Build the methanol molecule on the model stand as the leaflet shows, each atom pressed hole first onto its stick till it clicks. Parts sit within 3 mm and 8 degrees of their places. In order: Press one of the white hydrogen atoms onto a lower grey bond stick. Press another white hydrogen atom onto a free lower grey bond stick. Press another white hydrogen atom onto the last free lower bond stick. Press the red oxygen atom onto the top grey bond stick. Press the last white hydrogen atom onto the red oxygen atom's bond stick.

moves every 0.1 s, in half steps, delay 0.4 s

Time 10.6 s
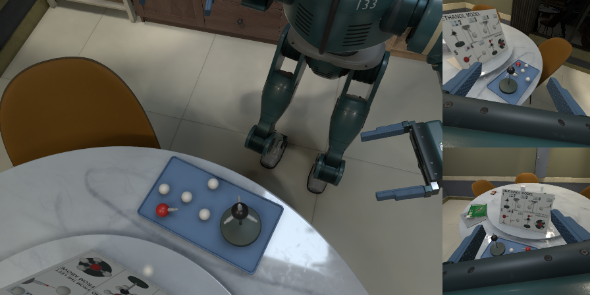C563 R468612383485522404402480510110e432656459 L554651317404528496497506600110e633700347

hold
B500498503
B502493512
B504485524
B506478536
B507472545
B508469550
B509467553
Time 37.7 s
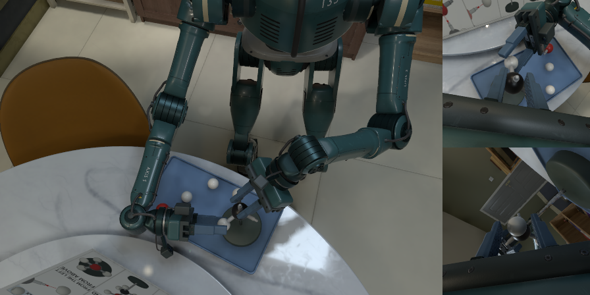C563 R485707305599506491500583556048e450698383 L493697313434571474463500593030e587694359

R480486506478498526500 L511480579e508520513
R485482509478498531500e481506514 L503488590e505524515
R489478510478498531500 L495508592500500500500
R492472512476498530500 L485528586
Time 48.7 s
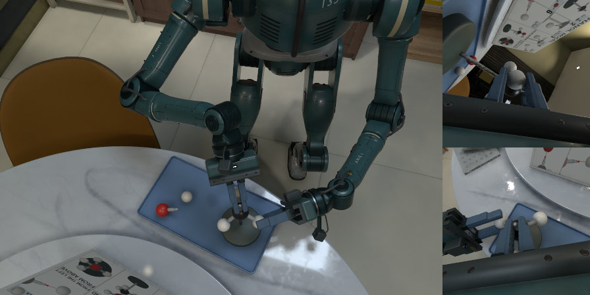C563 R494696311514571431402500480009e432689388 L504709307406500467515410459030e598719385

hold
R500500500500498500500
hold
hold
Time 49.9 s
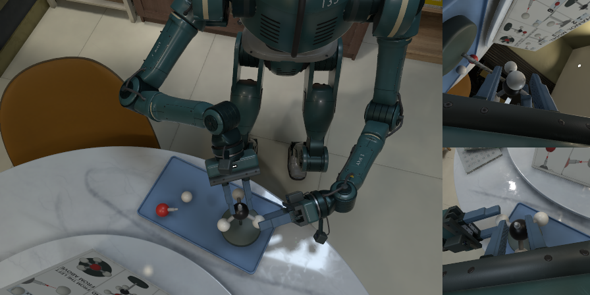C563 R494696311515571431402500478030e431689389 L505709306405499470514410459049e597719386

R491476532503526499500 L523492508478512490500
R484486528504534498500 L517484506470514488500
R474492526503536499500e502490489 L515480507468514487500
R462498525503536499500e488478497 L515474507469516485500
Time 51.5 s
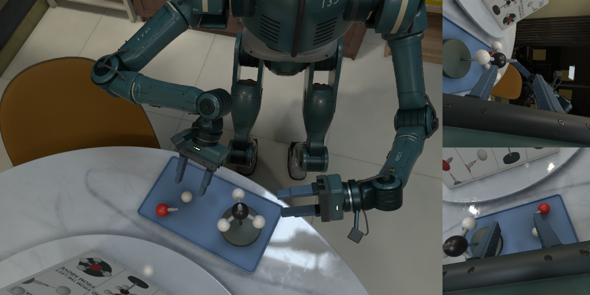C563 R461700327463576446419502559056e417671393 L516685312402521498480407532061e610704369

R457552496503536499500e508504491 L497448505468516487500
R467556495503536499500e514504483 L495450504468516487500
R476554494503534499500e518510480 L496452502468514487500
R484546495503526499500e519514481 L494456501469514485500
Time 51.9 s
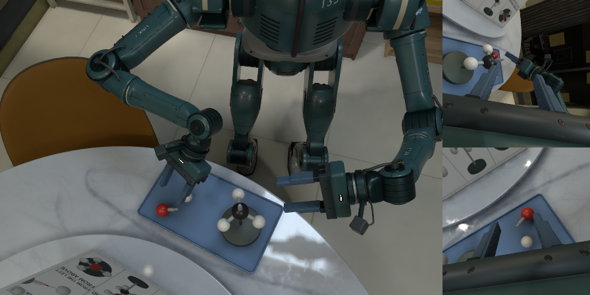C563 R449710326451577460438502578056e416670394 L516674313405531504476421556061e609694361

R492532497503518499500e514506485 L493458503468516484500
R498514499500510500500 L493460503467516485500
R500504500 L493466503468516487500
L493470503468514487500
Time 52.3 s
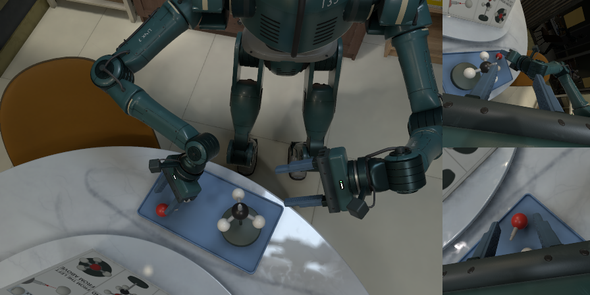C563 R443721325444578474458500591056e420672391 L515664314410543505475439575061e607684354

L492476502468514487500
L492482502468516487500
L493486500469516485500
L493494500467516485500
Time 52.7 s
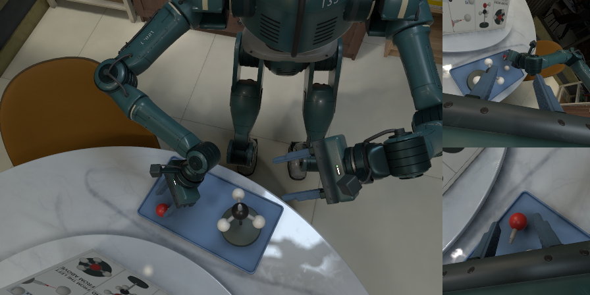C563 R442723325443579477463500593056e421673390 L514656314415553504480461590061e604674350

L494500501468514487500
L494504501476512489500
L496504500484508492500
L498504499491504496500
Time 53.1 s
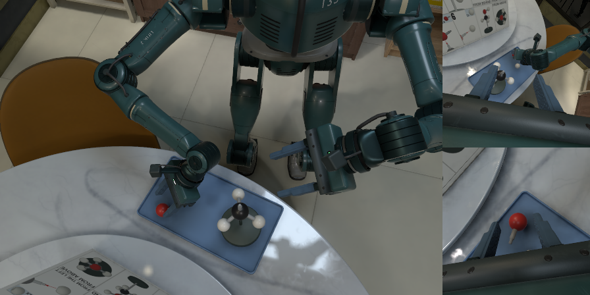C563 R442723325443579477462500593056e421673390 L512653314422562500488486598061e602667348

hold
hold
hold
R495514497501500498495
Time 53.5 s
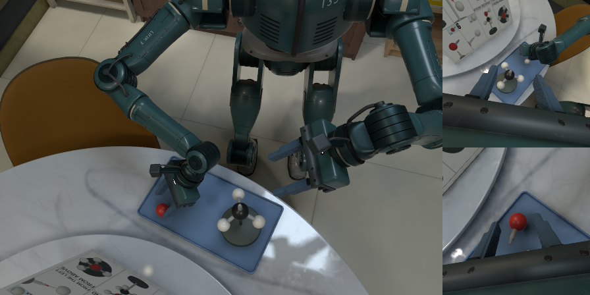C563 R442723325443579477462500593056e421673390 L511654315426567496494500600061e601665347

R489530495501500498491
R486542496500500500500
R489544495
R492534497
R494522498
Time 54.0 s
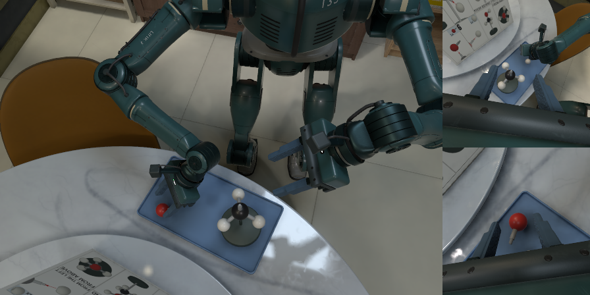C563 R442725325443579477463500593051e421673390 L511654315426567495494500600061e601665347

R497512498
hold
R500500500
R500500500500500500460
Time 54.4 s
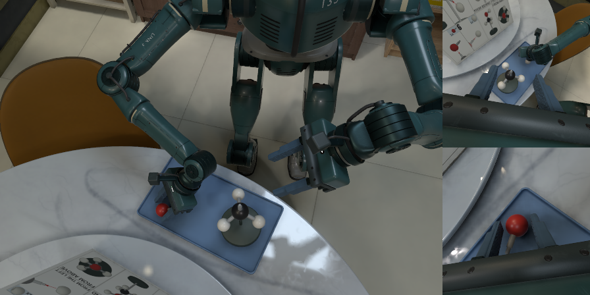C563 R439733324443579477463500593047e421676391 L511654314426567495494500600061e601665347

R500500500500500500460
R500500500500500500460
R500500500500500500463
hold
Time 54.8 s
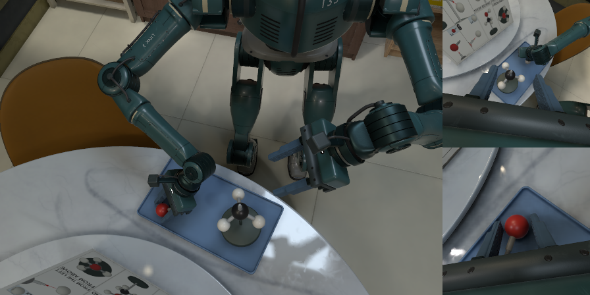C563 R439734324443579477462500593047e421676391 L511654315426567495494500600061e601665347

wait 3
R500488500
R500476500500498500500
R501472498500486500500
R503476499500474500500
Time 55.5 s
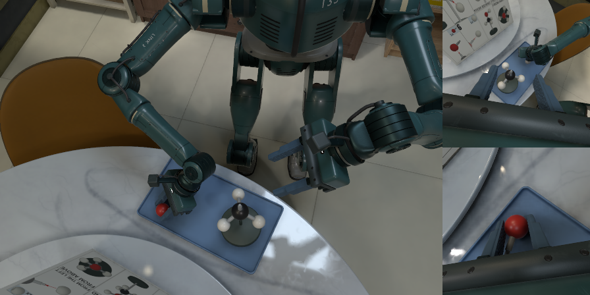C563 R439734324443579477463500593036e421676391 L511654315426567495494500600061e601665347

R504476498500466500500
R508472495500464500500
R509470494500462500500
R510470495501462498500
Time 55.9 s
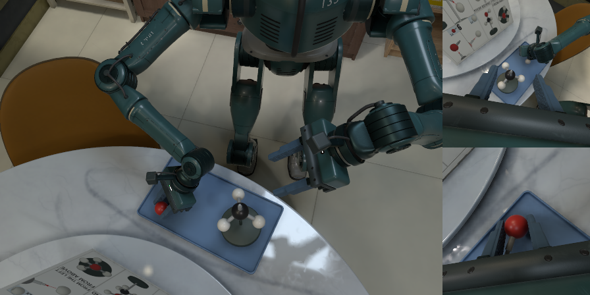C563 R439729324445579472454500589036e419674393 L511654315426567495494500600061e601665347

R513470494501462498500
R516470494500462500500
R517468492500462500500
R518466490500462500500e485476519
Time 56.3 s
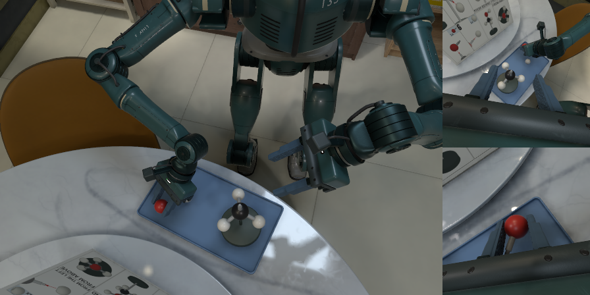C563 R441723323455579458431500572036e414669398 L511654315426567495494500600061e601665347

R520468491500462500500e484476521
R522468493501462498500e488480518
R522468493501462498500e487480520
R523466491498462499500
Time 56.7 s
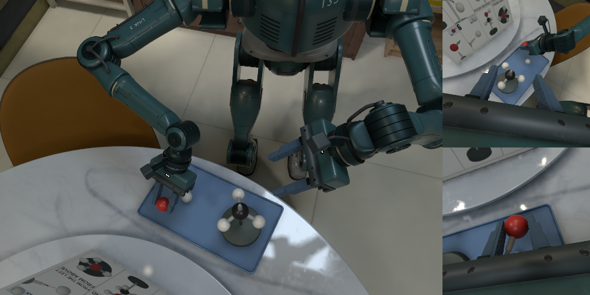C563 R445716321469579447414499550036e410665403 L511654315426567495494500600061e601665347

R525468490500462500500
R525468490500462500500 L500500500
R525468490500462500500
R527468491501462498500
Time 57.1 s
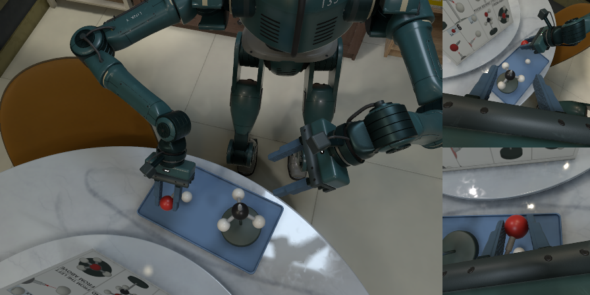C563 R450709319485579440403500524036e407661407 L511654315426567495494500600061e601665347

R527468491501462498500
R527470491500462500500
R528470490500462500500
R530472491500462500500
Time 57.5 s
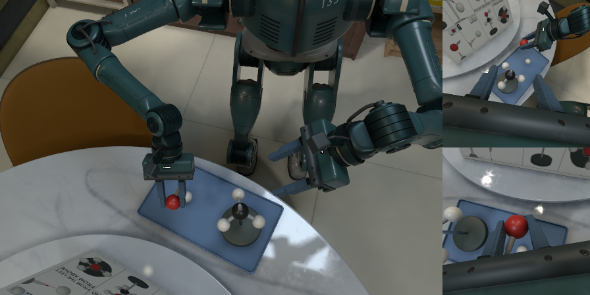C563 R455702317503579439400500496036e406658408 L511654315426567495494500600061e601665347

R529472492500462500500
R530474494500460500500
R530476494500460500500
R529476492500462500500
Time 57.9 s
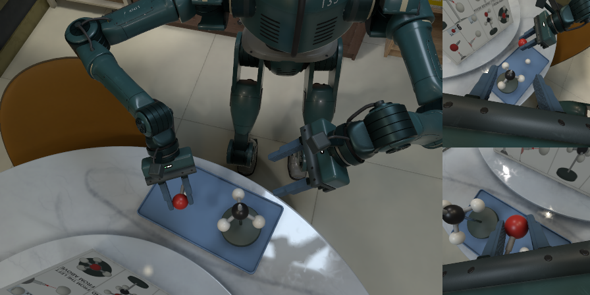C563 R461695315520579442405500468036e407656407 L511654315426567495494500600061e601665347

R529476492500462500500
R528480494500462500500
R528482494500462500500
R527484496500462500500
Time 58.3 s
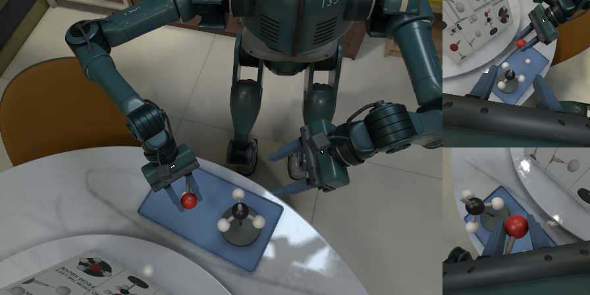C563 R468690314535579450418500442036e408656404 L511654315426567495494500600061e601665347

R527484496500462500500e519492467
R527486496500462500500
R525490497500462500500
R524492499501462498500
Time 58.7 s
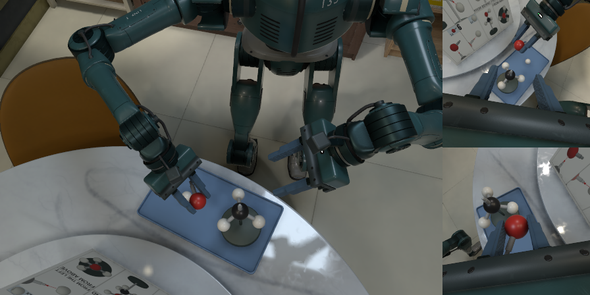C563 R474686313548579461438500422036e411656398 L511654315426567495494500600061e601665347

R523494498501462498500
R522496500500462500500
R519500500499462502500
R518500502500464500500
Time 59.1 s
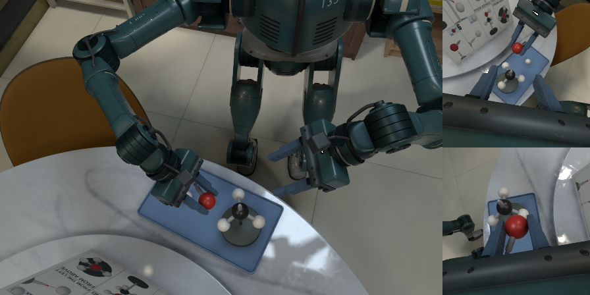C563 R479683312557579477462500407036e416655391 L511654315426567495494500600061e601665347

R513502501500470500500
R509504501500480500500
R504502500500490500500
R502500501
